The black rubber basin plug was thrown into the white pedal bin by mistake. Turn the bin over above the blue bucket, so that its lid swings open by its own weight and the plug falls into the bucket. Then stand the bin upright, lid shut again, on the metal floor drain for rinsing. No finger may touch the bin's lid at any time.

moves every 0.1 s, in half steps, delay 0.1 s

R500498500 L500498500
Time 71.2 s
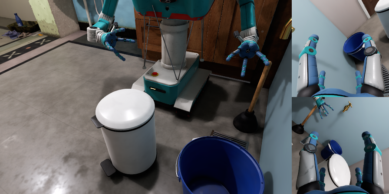C538 R463591464578508438438489422126t500427623i572500623m500572623r428500623e427589570 L596601427460514409409501540126t500573623i573500623m500427623r427500623e629557537

R500500500 L500496500
R500508502e504510499 Le500502502
R502516502e506522501 Le500504502
R500522500e504528499 Le501506504
R500526500500500500500e502532500 Le501506504
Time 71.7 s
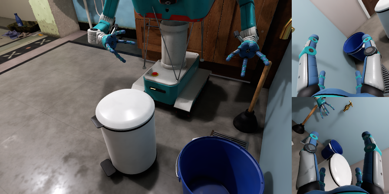C538 R464595464578508438438490422126t500427623i572500623m500572623r428500623e428593570 L596601427460515409409501540126t500573623i573500623m500427623r427500623e629558537

R500532500e502538500 L500494500e501506504
R500534500e502540500 Le501506504
R500534500e500540500 Le499506504
R500534502e498540500 L500498502e498506502
R500532500e498538500 Le496506503
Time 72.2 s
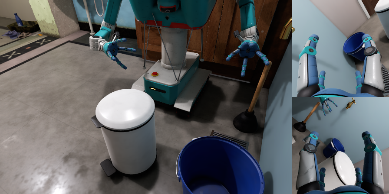C538 R464605465578508438438490422126t500427623i572500623m500572623r428500623e428603570 L596600427460515409409501540126t500573623i573500623m500427623r427500623e629559538

R500528500e500534500 Le496504503
R500522500e500528500 L500498500e496504501
R500516500e500522500 L502500500e498504500
R500510500e500514498
R500502500
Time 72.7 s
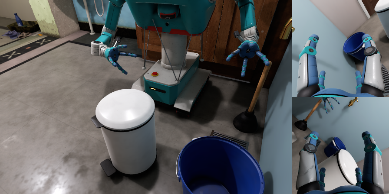C538 R463611464578508438438490422126t500427623i572500623m500572623r428500623e428610570 L596601427460515409409502541126t500573623i573500623m500427623r427500623e629560539

hold
hold
hold
Lt500502499i502500499m500498499r498500499
Lt500511495i511500495m500489495r489500495
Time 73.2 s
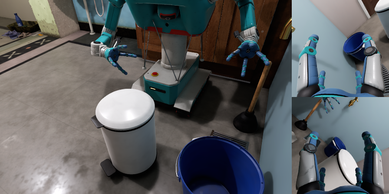C538 R463611464578508438438490422126t500427623i572500623m500572623r428500623e428610570 L596601427460514409409502540126t500573623i573500623m500427623r427500623e629560539

Lt500522486i523500486m500477486r477500486
Lt500526480i528500479m500472479r472500479
Lt500521481i522500480m500478480r478500480
Lt500511489
Lt500505495
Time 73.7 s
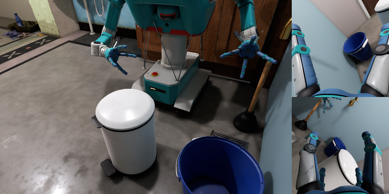C538 R463611464578508438438490422126t500427623i572500623m500572623r428500623e428610570 L596601427460514409409502540126t500600604i602500603m500398603r398500603e629560539

hold
hold
hold
Rt500495498i505500498m500505498r495500498
Rt500484491i516500491m500516491r484500491
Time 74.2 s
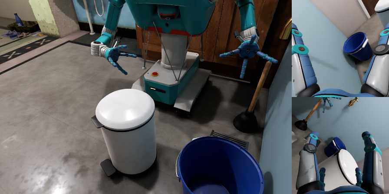C538 R463611464578508438438490422126t500426623i573500623m500573623r427500623e428610570 L596601427460514409409502540126t500604600i603500602m500397602r397500602e629560539

Rt500474483i526500483m500526483r474500483
Rt500474479i527500478m500527478r473500478 Lt500501499
Rt500483484i519500483m500519483r481500483
hold
hold
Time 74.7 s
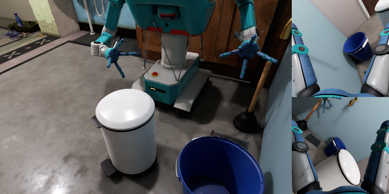C538 R463611464578508438438490422126t500396600i603500601m500603601r397500601e428610570 L596601427460514409409502540126t500604600i603500602m500397602r397500602e629560539

hold
R495502495500498502500 L486510502499502494500
R490506488503496504500 L474522504500504488500
R485510482505496505500 L464532504501504482500
R482514479505496507500 L456538505500506478500
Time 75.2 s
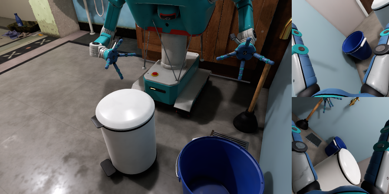C538 R461613462579511440440490420126t500396600i604500600m500604600r396500600e425610567 L591605428460518410410509542126t500604600i603500601m500397601r397500601e627563538

R478518475506494509500 L446546505502508473500
R475520472508492509500 L438550506503510469500
R475522470508492511500 L432552508504510465500
R475522472508492511500 L432550508504510465500
R473524472508492513500 L430546508504512465500
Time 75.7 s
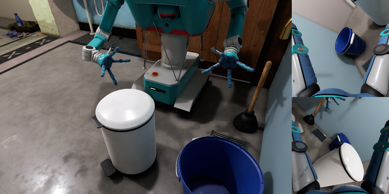C538 R455619454582522446447490416126t500395600i604500600m500604600r396500600e418608555 L574620430460532414420534550126t500604600i603500601m500397601r397500601e623574536

R475524472508494513500 L429544510506512464500
R475524472506494513500 L427538514506512464500
R475526474506494513500 L429532514506512464500e485546474
R476528476507494515500 L431530512506514464500e488550466
R476528478507494515500 L433526511508514466500e483552460
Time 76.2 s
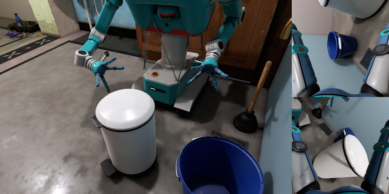C538 R448627447581535453454490412126t500395599i604500600m500604600r396500600e413606544 L555631433465549420442555560126t500605600i603500601m500397601r397500601e618587529

R476530478505492515500 L434522507511514468500e479558451
R476530480503494516500 L439520500511516470500
R479530481503494518500 L444522493513518469500
R481530483503494518500 L447520489513520471500
R481530485503494516500 L451518484516524475500
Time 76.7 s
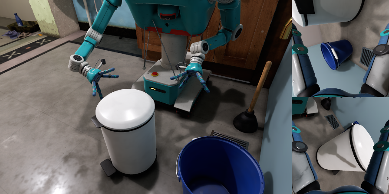C538 R441637442577549460461486409126t500395599i604500600m500604600r396500600e410602534 L538639432470567432471561573126t500605599i603500601m500397601r397500601e611604513

R484528489500494514500 L457516483516524477500
R486528488499494516500 L462518480517526479500
R486528490499494516500 L466518479517528483500
R486526490497496517500 L472518476516530485500
R486528490496496515500 L478520475514532487500
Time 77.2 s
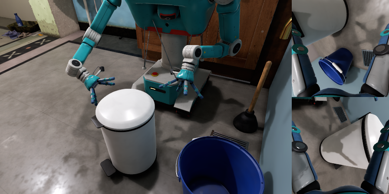C538 R436646439571560463469480407126t500395599i604500600m500604600r396500600e410601529 L527645427468582452503552586126t500605599i604500601m500396601r396500601e604615490

R486530490494494515500 L485524472515532491500
R486530490495494517500 L486526468515532495500
R486528492493494517500 L490528465516534499500
R488528492492494515500 L490530465514534502500
R492528491492494515500 L490530465513534506500
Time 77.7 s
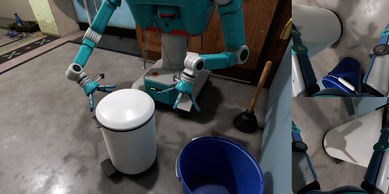C538 R433655436564568464478471407126t500395599i604500600m500604600r396500600e411600524 L523653419460588475533539586126t500605599i604500601m500396601r396500601e606615469

R494526491491494516500 L488530466512534508500
R496524490488494514500 L485530462508534513500
R498524488488496514500 L482530456507534515500
R502522486490496514500 L481528450505532515500
R504522485490494514500 L479524449502528514500
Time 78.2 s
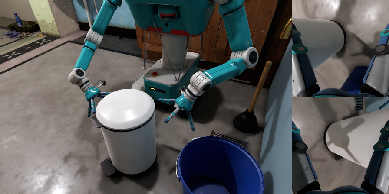C538 R432663433556573460488460409126t500395599i604500600m500604600r396500600e414601522 L518663408446584497555538574126t500605599i604500600m500396600r396500600e606610450

R506518485490494512500 L479516449500524514500
R506514485491496510500 L480510453500520512500
R506510487493498507500 L481504461500514510500
R505506491495498505500 L483500470499510508500
R501502496 L489496486499506504500
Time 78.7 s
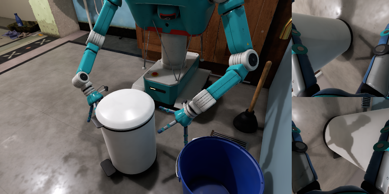C538 R433667429552574457495453412126t500395599i604500600m500604600r396500600e417602519 L513666396438578507562544565126t500605599i604500600m500396600r396500600e599608439

L497496496
hold
hold
hold
hold
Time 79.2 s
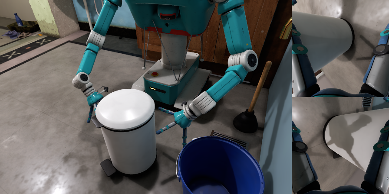C538 R433668428552574457495452412126t500395599i604500600m500604600r396500600e417602518 L512666396437578508563544564126t500605599i604500600m500396600r396500600e598608438

R500494502 L500496502
hold
hold
hold
R505496495 L493498497
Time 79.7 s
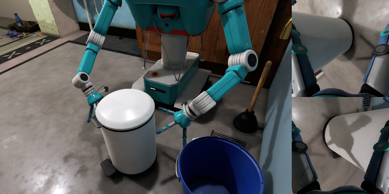C538 R433667429552574457495453412126t500395599i604500600m500604600r396500600e417602519 L512666396437578508563544564126t500605599i604500600m500396600r396500600e598608439

R512498486 L481498493
R517498479500500502500 L468500493
R520496476 L464502494
R521496478 L465500496
R523498480 L467500499500502500500
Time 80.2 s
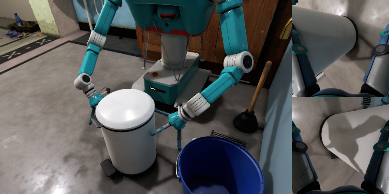C538 R437667423551575457495453412126t500395599i604500600m500604600r396500600e420602513 L505667394437578508563544564126t500605599i604500600m500396600r396500600e591608436

R520498484500502500500 L474500504
R522496488m500501498 L481496505
Ri501500498
L487496504
R514494498m500501499 L486496511
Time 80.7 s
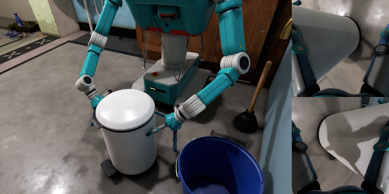C538 R439668422552574456494452412126t500395599i605500599m500605599r396500600e421602512 L502667395437577509564545563126t500605599i604500600m500396600r396500600e589608435

R512492508 L483496521i502500498m500498498
R508494521i502500498 L481496534
R505496532 L479496544497498496500i502500497
R503496540i502500497 L478496550m500498497
R498496549 L478496559i502500497m500498497
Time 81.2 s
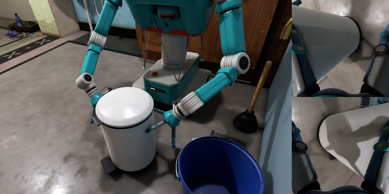C538 R437668429551574456493453412126t500395599i604500600m500605599r396500600e418604520 L500667402436577509563545563126t500605599i605500599m500395599r396500600e591610440

R494494558i503500497m500502498 L477496565i502500497m500498497
R491496566 L478496571
R488496575i503500496m500502497 L477496577
R487498579 L478496583
R486496582i503500495m500502497 L480496585i502500497
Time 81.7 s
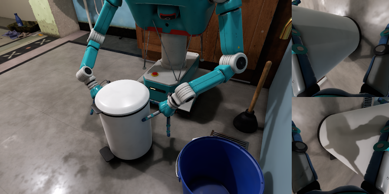C538 R432668448551574457493453412126t500395599i604500600m500605599r396500600e413605539 L496667420437577508563545564126t500605599i605500599m500395599r396500600e592614450

R482496582m500502497 L480498583
R481496580 L481498578
R482498574i501500498 L486496571
R483498566i501500499 L489498567
R483496556 L488498561i502500498
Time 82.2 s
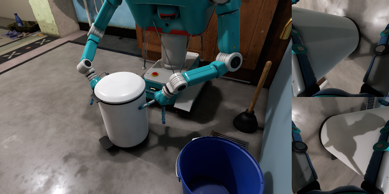C538 R427668468551575457494453412126t500395599i604500600m500604600r396500600e410602558 L492667439437577507562545564126t500605599i604500600m500395599r396500600e592618462

R486496547m500501498 L489496553i501500499
R488498539m500501499 L491496544
R493498532 L492498536
R496496523 L491498532
R498496514m500502498 L492498522
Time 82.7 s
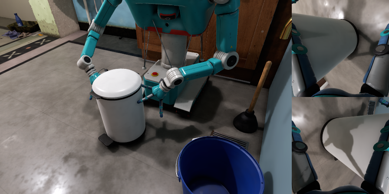C538 R424667478551575457494453412126t500395599i604500600m500604600r396500600e409600567 L490667449437577507562545565126t500605599i604500601m500395599r396500600e591619469

L494496513
Rm500502497
Rm500503496
hold
R494496503 L505498503
R478496512498498500500 L516498501
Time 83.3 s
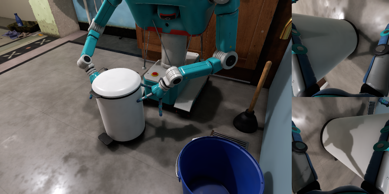C538 R424667479551574457494453412126t500395599i604500600m500604600r396500600e409599568 L490667450437577507562545565126t500605599i604500601m500395599r396500600e592619470

R464498514498498498500 L528496497493502497500t500494506i491500508m500507507r508500508
R460500513497496496500m500501498 L535492492487498498500t500489510i487500511m500510510r512500511
R459500507497494496500m500501499 L539490489480494499500i489500509m500509508r510500509
R463500498497494494500 L541488489473490498500i497500502m500504503r503500502
R472500491497492492500 L540486483469486495500t500504495i502500497m500500499r499500498
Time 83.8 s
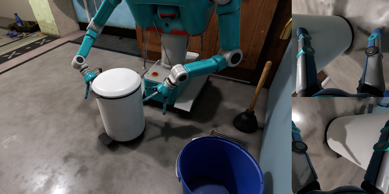C538 R413668481555572457496451413126t500395599i604500600m500604601r396500600e407598565 L500665447438578493560553560126t500589614i590500614m500408612r410500614e600617476

R483498483497490492500 L537484477466484494500t500502496i508500492m500493494r492500493
R492496477496490490500 L534482472468484489500t500495502i515500485m500486486r485500485
R496494474496488490500 L531482466469486485500t500492506
R495496472496488490500 L527482459472486480500t500488509
R493498469494488489500 L526482453476486476500t500488508r495500495
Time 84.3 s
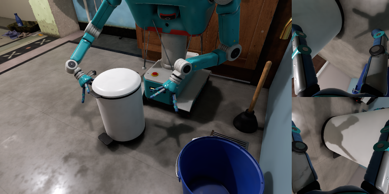C538 R411667475566564461500448414126t500395599i604500600m500604600r396500600e406600553 L509661438451579462560562551126t500585616i600500604m500397601r398500603e601616488

R491498471492486489500 L525478447479486471500t500487507
R492494475492486489500 L526472439482486469500t500489505
R496494474492488487500 L531466432486488468500t500491502
R501496471489486486500 L538462423492488467500t500494501
R515496471490486488500 L543458418497490468500t500497500
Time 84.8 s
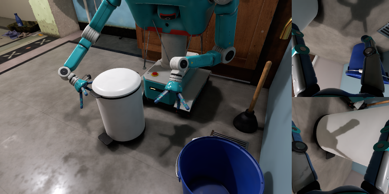C538 R410667467578552466504441419126t500395599i604500600m500604600r396500600e407599533 L519654420481582447571550551126t500568623i601500603m500396600r397500601e592619482

R527494469490490491500 L546458415501494471500t500501500
R527496477493494495500 L553462416506498477500
R512496490498496498500 L559468417509500482500
L565472420510502488500t500501500
R500496500500500500500 L570476423511506494500t500509496i500500499m500503503r502500502
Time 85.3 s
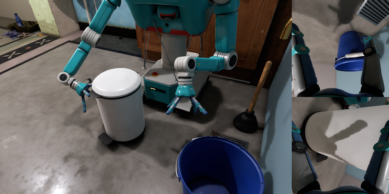C538 R414666463583547468506437423126t500395599i604500600m500604600r396500600e410599524 L534646397498587451578531554126t500569623i602500603m500396600r397500601e591618463

L573480429510508498500t500499500i492500508m500511511r510500510
L570486437506508501500t500503500i497500503m500507506r505500505
L566490446504506501500t500497502i494500504m500506504r507500505
L559494455502506502500t500498501i496500502m500502500r503500501
R500498502 L547496466500506502500t500496500i498500500m500500498r501500499
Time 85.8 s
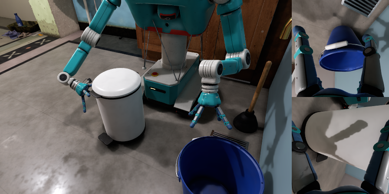C538 R414666463583547468506437423126t500395599i604500600m500604600r396500600e410599524 L553643380495590457582528550126t500571623i592500612m500409613r409500613e603613454

L538496473500504502500t500497500m500498497r498500497
L523496482500502502500t500499500i499500499m500495495r501500499
L511498492500502502500t500501500i493500504m500486486r508500504
Lt500501500i489500507r510500507
Lt500499500i490500507m500488488r510500507
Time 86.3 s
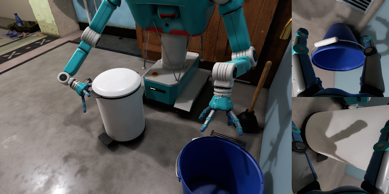C538 R414666463582547468506437423126t500395599i604500600m500604600r396500600e410599524 L558643376493590458583529548126t500569623i586500615m500402607r414500615e607611452

L500496500t500497500i487500508r512500508
Lt500497500i488500506r513500506
Lt500499500i487500504r514500504
Lt500502500i488500502r513500502
Li489500500r511500500
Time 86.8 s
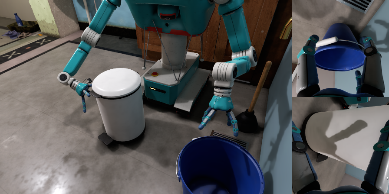C538 R414666463583547468506437423126t500395599i604500600m500604600r396500600e410599524 L558643376493590458583529548126t500567623i568500623m500396601r433500623e607611452

R500496500 Lt500501500i495500500r504500500
Lt500499500i496500500r503500500
Lt500498500
Lt500498500
Lt500497500
Lt500494500i499500500m500501501r501500500
Lt500491503i481500501m500511511r519500501
Lt500501500i500500499m500503504r501500500
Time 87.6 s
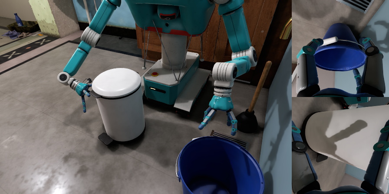C538 R414666463582547468506437423126t500395599i604500600m500604600r396500600e410599524 L558643376493590458583529548126t500562623i560500623m500397602r440500623e607611452

Lt500503499i504500499m500508506r497500499
Li509500499m500504502
Lt500501499m500504501
Lt500498500m500499498r498500500
Lt500497500m500502499
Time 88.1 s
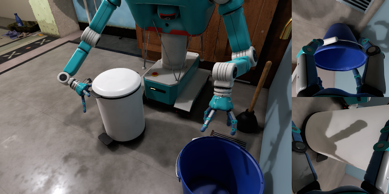C538 R414666463582547468506437423126t500395599i604500600m500604600r396500600e410599524 L558643376493590458583529548126t500563623i560500623m500409613r441500623e607611452

Lm500508505
Lt500499500m500511507
Lm500512508
Lm500513508
Lm500512506
